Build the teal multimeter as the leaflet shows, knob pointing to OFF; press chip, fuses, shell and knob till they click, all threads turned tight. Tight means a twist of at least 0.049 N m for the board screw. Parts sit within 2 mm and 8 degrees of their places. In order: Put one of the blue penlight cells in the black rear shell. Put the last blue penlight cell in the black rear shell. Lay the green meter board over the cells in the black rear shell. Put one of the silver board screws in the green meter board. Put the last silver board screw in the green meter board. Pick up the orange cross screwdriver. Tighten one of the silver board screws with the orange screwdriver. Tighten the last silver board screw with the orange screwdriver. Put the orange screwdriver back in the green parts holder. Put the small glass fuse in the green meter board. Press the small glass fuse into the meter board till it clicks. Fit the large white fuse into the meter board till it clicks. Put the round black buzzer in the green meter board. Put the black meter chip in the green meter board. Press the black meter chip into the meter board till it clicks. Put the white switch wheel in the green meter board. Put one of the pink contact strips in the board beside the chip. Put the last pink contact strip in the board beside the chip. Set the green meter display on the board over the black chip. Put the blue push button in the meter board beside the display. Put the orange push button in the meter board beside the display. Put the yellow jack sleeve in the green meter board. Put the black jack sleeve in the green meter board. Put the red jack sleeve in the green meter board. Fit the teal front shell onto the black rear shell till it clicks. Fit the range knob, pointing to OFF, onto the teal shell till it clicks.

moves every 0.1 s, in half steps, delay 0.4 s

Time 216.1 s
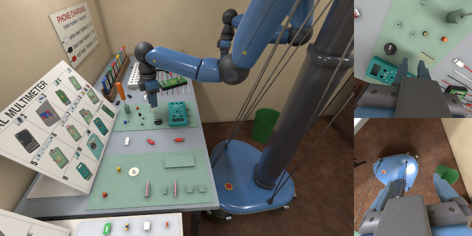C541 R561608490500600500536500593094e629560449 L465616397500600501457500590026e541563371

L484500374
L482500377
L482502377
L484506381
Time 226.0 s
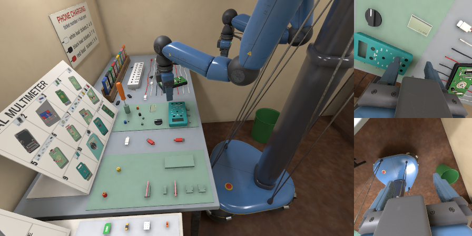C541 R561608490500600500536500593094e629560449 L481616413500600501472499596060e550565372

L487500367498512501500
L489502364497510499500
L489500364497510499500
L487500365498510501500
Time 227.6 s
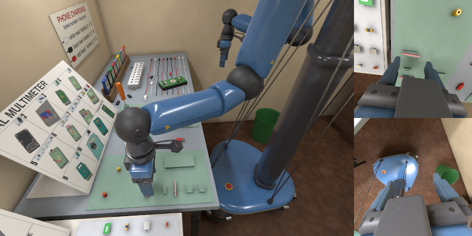C541 R561608490500600501536499593094e629560449 L473622311500600501499499600060e542563352

L500502500
L500506500
L500512500
L500516500
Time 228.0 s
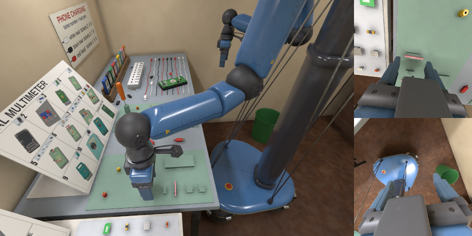C541 R561608490500600500536500593094e629560449 L473623310500600500499500600060e541563351

L500514500
L500508500
hold
L503502501
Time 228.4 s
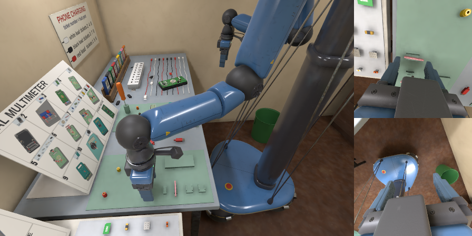C541 R561608490500600501536499593094e629560449 L473625310500600500499500600060e541563351

L502500499500502500484
L500500500
hold
hold
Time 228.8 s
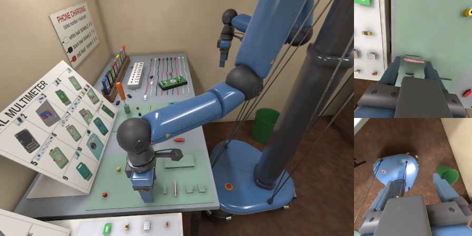C541 R561608490500600501536499593094e629560449 L473627310500600500499500600060e541563351

hold
hold
hold
L500498500500500500496
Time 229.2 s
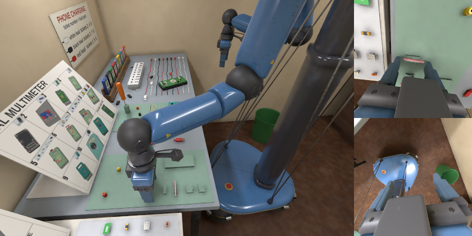C541 R561608490500600501536499593094e629560449 L473627310500600500500500600048e541563351

hold
L500500500
hold
L500498500
L501488504
L501474510500498500500
L502458529500496500500
L503448552500496500500
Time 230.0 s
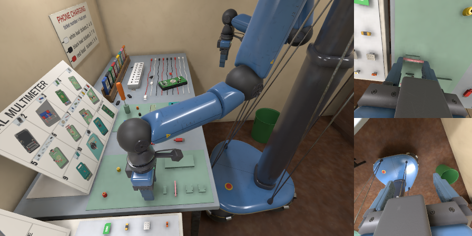C541 R561608490500600501536499593094e629560449 L473627310500600500500500600047e541563351

L502460580500494500500
L502478603502492499500
L505492619502490499500
L506500627502490499500
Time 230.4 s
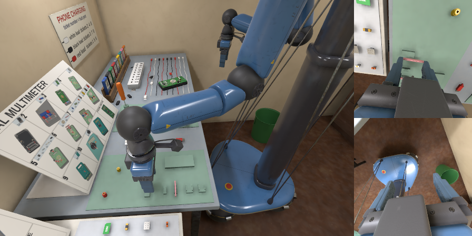C541 R561608490500600501536499593094e629560449 L473620314500600500498500600047e542563353

L505502630502490499500
L505500630502490499500
L505500630502490499500
L506502631503490501500
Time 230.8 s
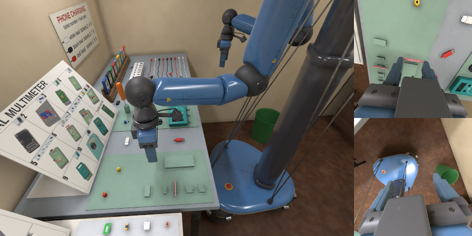C541 R561608490500600501536499593094e629560449 L474615341500600499491501600047e551565361

L504502632503490501500
L504500632502488499500
L505500630502488499500
L505500630502490499500
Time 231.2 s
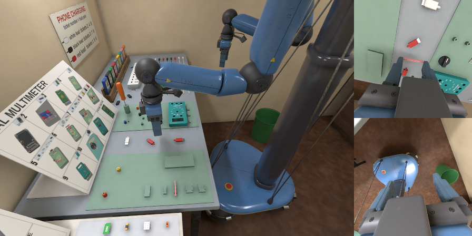C541 R561608490500600501536499593094e629560449 L475615366500600499484501599047e554566364

L504500632502490499500
L504500632502490499500
L505500630503490501500
L505500630503490501500
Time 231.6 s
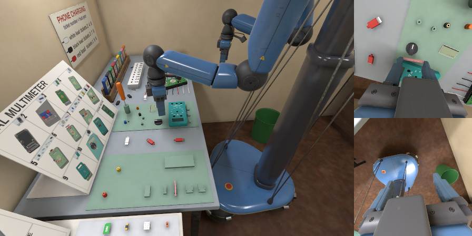C541 R561608490500600501536499593094e629560449 L476615398500600499475501597047e550565369

L504500632502490499500
L504500632502490499500
L505500630502490499500
L504500626502490499500
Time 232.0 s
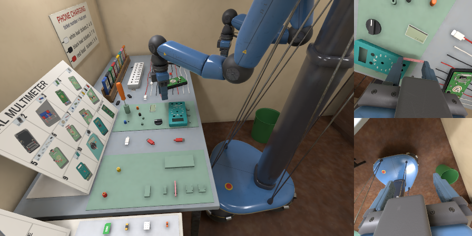C541 R561608490500600501536499593094e629560449 L477616423500600499468501595047e544563377

L504508609503490501500
L503516588503492501500
L503522558
L501524534500498500500
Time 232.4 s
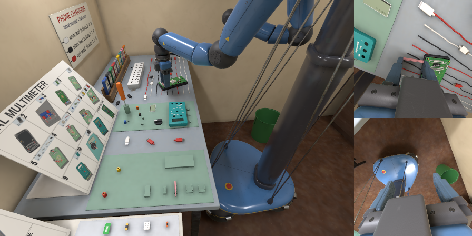C541 R561608490500600501536499593094e629560449 L478616454501600499460501592047e532555397

L500516513
hold
L500500500
hold
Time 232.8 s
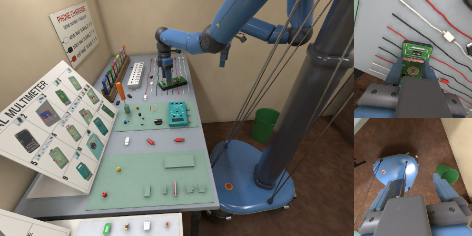C541 R561608490500600501536499593094e629560449 L478621468500600499457501590047e528548407

hold
hold
L501502502
L501504502
L500508500
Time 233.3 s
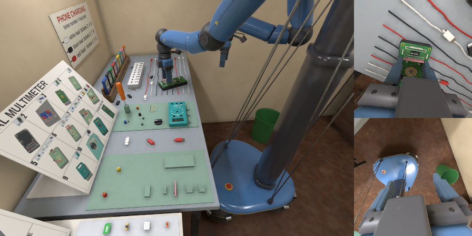C541 R561608490500600501536500593094e629560449 L478621469500600500457500590047e528547408

L500510500
L500512500
L500510500
L500506500
hold
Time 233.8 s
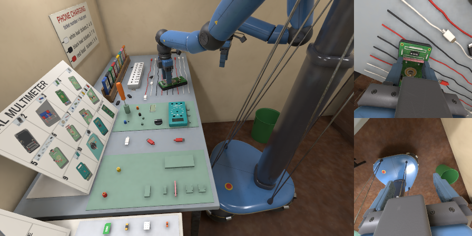C541 R561608490500600501536499593094e629560449 L478623469500600500457500590047e527547408

hold
hold
L500500500500500500510
L500500500500500500504
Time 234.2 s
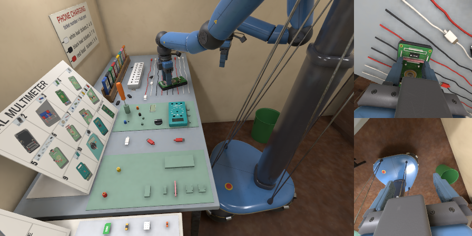C541 R561608490500600501536499593094e629560449 L478624469500600500457500590047e527546409

hold
hold
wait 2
L501486497
L501474491
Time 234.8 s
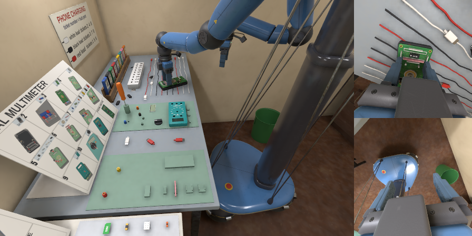C541 R561608490500600501536500593094e629560449 L478625469500600500457500590051e527546409

L502464474500502500500
L502462453500504500509
L505476424500506500500
L507492400500506500500
L507500381500508500500
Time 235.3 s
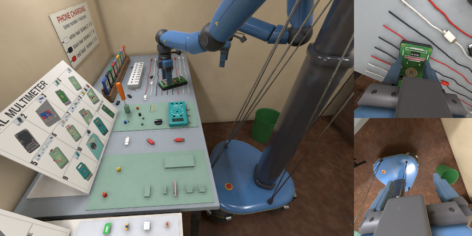C541 R561608490500600500536500593094e629560449 L478621467500600500457500590051e528547407

L508500372499510498500
L509502368499510498500
L509502368498510501500
L509502368498510501500
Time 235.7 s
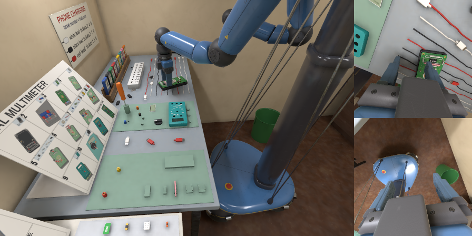C541 R561608490500600500536500593094e629560449 L480616450500600501461499592060e534556394

L509500368498510501500
L509500368497510499500
L509502368497510499500
L507502368498508501500
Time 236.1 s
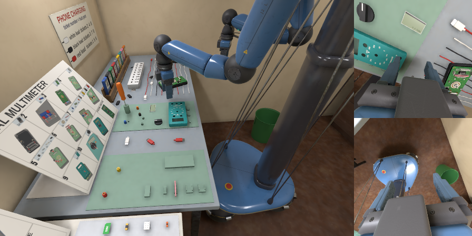C541 R561608490500600500536500593094e629560449 L482616417500600501469499595060e549565374

L509502368498508501500
L509502368498510501500
L509500368498510501500
L507500368497510499500
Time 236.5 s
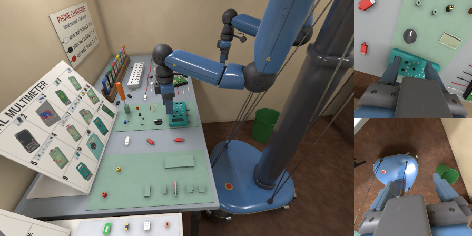C541 R561608490500600500536500593094e629560449 L483616392500600501475499597060e557566367

L507502368497510499500
L509502368498510501500
L509500368498510501500
L509500368497508499500
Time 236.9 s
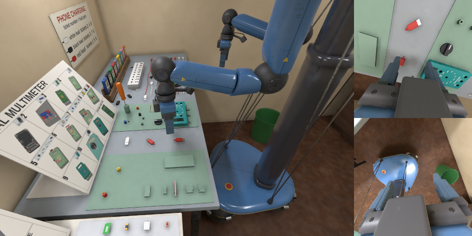C541 R561608490500600500536500593094e629560449 L485616363500600501482499598060e565566364

L508502372496508499500
L506514390496508499500
L505526411498508501500
L504530439
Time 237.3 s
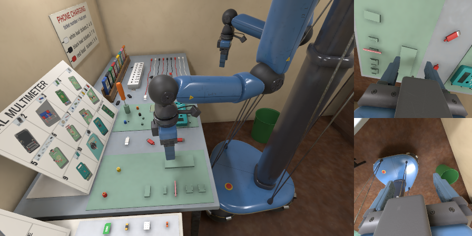C541 R561608490500600500536500593094e629560449 L487616331500600501490499599060e560566363

L503526465
L500516483
hold
hold
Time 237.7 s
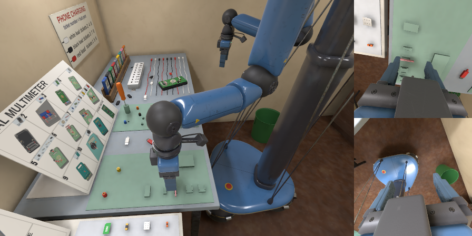C541 R561608490500600500536500593094e629560449 L489620313500600501495499600060e555566359

hold
L500504500
L500508500
L500512500499502498500
L500516500
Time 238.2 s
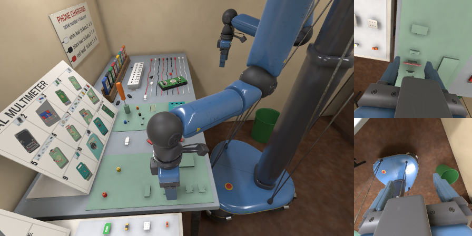C541 R561608490500600500536500593094e629560449 L489623310500600500495500600060e553565357

L500514500500500500500
L502508499
hold
hold
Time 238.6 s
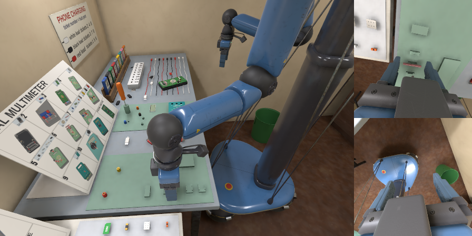C541 R561608490500600501536499593094e629560449 L489625310500600500496500600060e553565357

L500500500500500500484
hold
hold
hold
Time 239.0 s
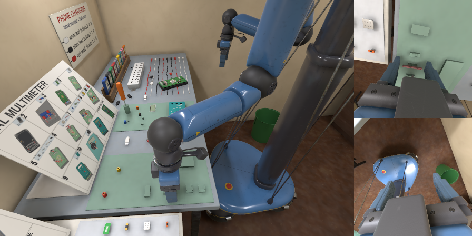C541 R561608490500600501536499593094e629560449 L489627310500600500496500600060e553565357

hold
hold
hold
L500500500500500500496
hold
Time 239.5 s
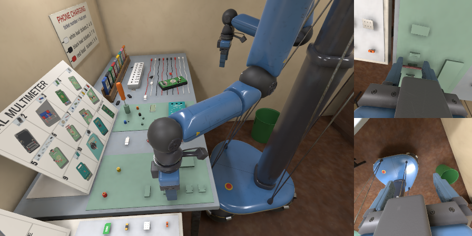C541 R561608490500600501536499593094e629560449 L489627310500600500496500600047e553565357

hold
L499488504
L500474511
L497458527500498500500
L494448549500496500500
L491460577500494500500
L488480599502492499500
L485492615502492499500
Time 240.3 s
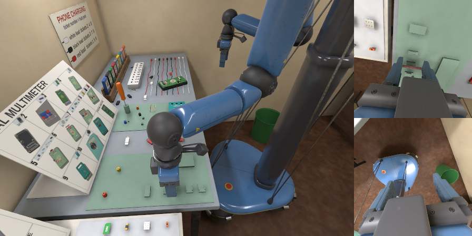C541 R561608490500600501536499593094e629560449 L489623312500600500495500600047e553565358

L483498622502490499500
L485500626503490501500
L483502627503490501500
L483502627502490499500
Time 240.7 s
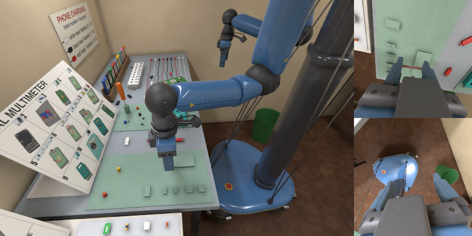C541 R561608490500600501536499593094e629560449 L486616330500600499490501600047e558566362

L483500629502490499500
L483500629503492501500
L483500627503492501500
L483500627502490499500
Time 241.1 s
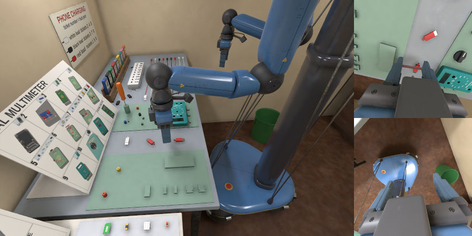C541 R561608490500600501536499593094e629560449 L483616357500600499483501599047e562566364

L483500627502490499500
L483500627502490499500
L483500629503490501500
L483500629503490501500
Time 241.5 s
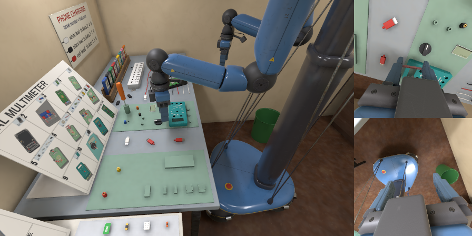C541 R561608490500600501536499593094e629560449 L479616385500600499476501597047e557566366

L483500629502490499500
L483500629502490499500
L483500627503490501500
L483498627503490501500
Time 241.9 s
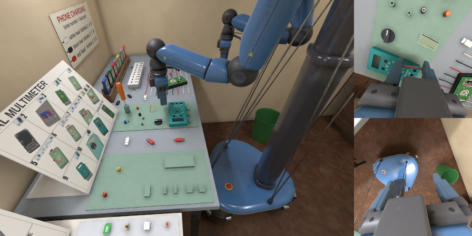C541 R561608490500600501536499593094e629560449 L476616413500600499469501595047e546564373

L483500622502492499500
L486508605502492499500
L489518582
L494522555501496502500
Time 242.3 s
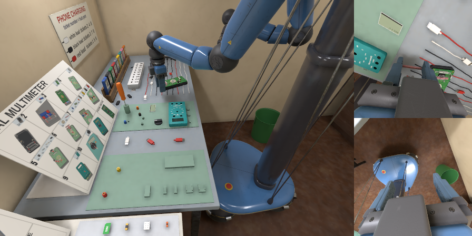C541 R561608490500600501536499593094e629560449 L472616441500600499462501592047e534559387

L496522531
L498514513
hold
L500500500
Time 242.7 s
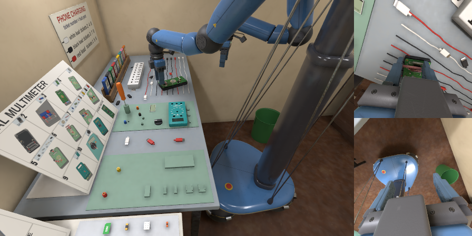C541 R561608490500600501536499593094e629560449 L469619462501600500457501590047e524548404

hold
hold
hold
L500502500
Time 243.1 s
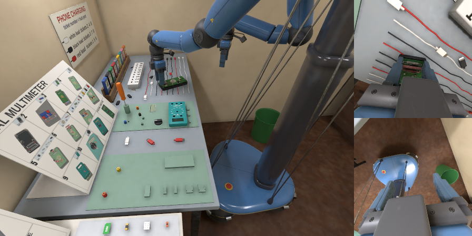C541 R561608490500600501536499593094e629560449 L469621464500600500457500590047e522544407

L500504500
L500508500
L500512500
L500512500
L500508500
L500506500
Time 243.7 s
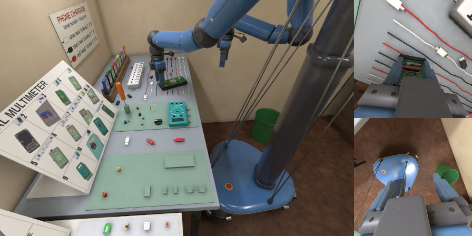C541 R561608490500600501536499593094e629560449 L469622464500600500457500590047e522544408

hold
hold
L500500500500498500510
L500500500500498500504
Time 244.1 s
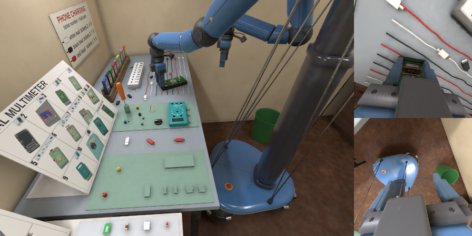C541 R561608490500600501536500593094e629560449 L469624464500600500457500590047e522544408

hold
hold
hold
hold
hold
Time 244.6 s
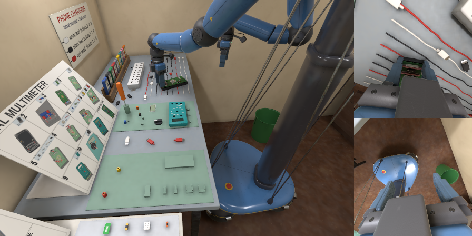C541 R561608490500600501536499593094e629560449 L469625464500600500456500590047e522543408

hold
L499490498
L500478494500498500500
L498466482500488500500
L496462463500474500489
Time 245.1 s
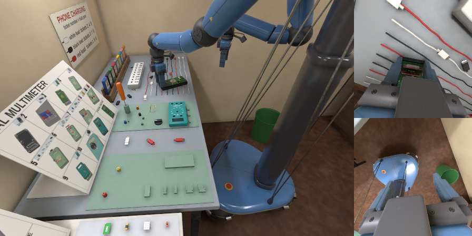C541 R561608490500600501536500593094e629560449 L469625464500600500456500590051e522543408

L492472439500460500500
L490488417499446498500
L487498396499432498500
L486502386500424500500
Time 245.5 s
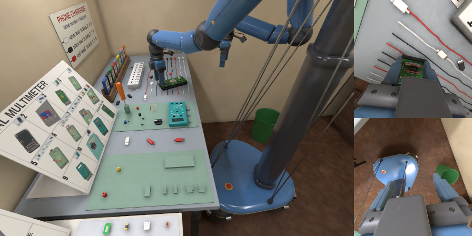C541 R561608490500600500536500593094e629560449 L468619462500600500450500587051e523546406

L485504384500424500500
L487510390500426500500
L489526408498438501500
L492540429498452501500
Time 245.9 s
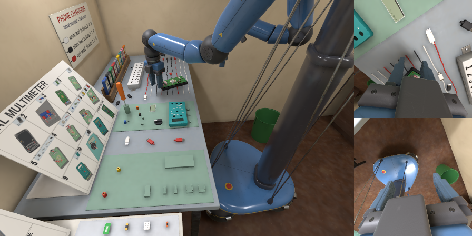C541 R561608490500600500536500593094e629560449 L466616442500600500417500556040e527554394

L494538451500468500500
L496528472500482500500
L498514488498492501500
hold
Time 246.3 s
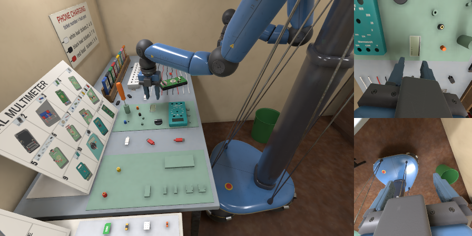C541 R561608490500600501536500593094e629560449 L463620420500600500400500508040e533559382

hold
hold
hold
L500504500
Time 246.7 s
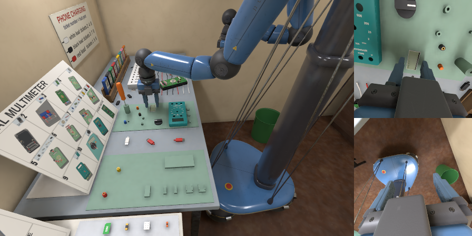C541 R561608490500600501536499593094e629560449 L463626414500600500400500495040e534560379

L500508500
L500512500
L500514500
L500512500
L500508500
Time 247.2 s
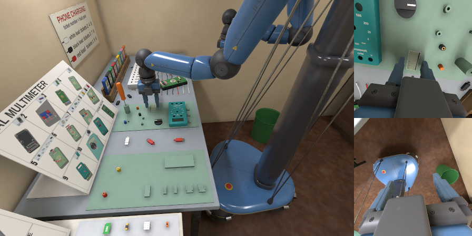C541 R561608490500600501536499593094e629560449 L463627415500600500400500496040e534560379

hold
hold
L500498500500500500484
hold
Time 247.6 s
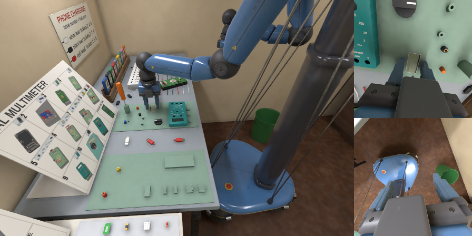C541 R561608490500600501536500593094e629560449 L463629415500600500400500496040e534560379

L500500500
hold
hold
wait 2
L500498500500500500496
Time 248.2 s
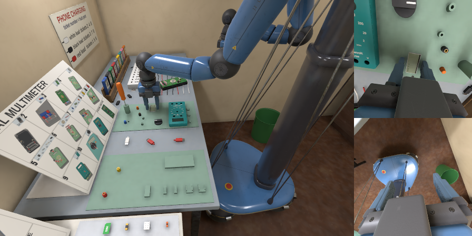C541 R561608490500600501536500593094e629560449 L463629415500600500400500496038e533560379

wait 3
L501490502
L503476508500498500500
L507458525500494500500
L511446543500490500500
L514452569500486500500
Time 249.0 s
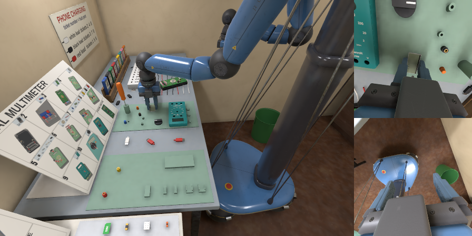C541 R561608490500600501536500593094e629560449 L462629415500600500400500496027e533560379

L519466591499482498500
L522484607499478498500
L524494617502474499500
L524498617503474501500
